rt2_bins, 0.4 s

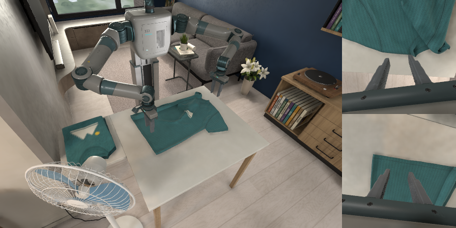R 598 -266 145, 0 0 -100, -100 -9 0, 49. L 506 323 146, 0 0 -100, -98 -20 0, 50. Base. Camera 1283 -526 968, -62 37 -70, 48 87 3

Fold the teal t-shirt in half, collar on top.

0 128 128 101 128 128 128 157 128 128 101 128 128 128 155 128 128 128
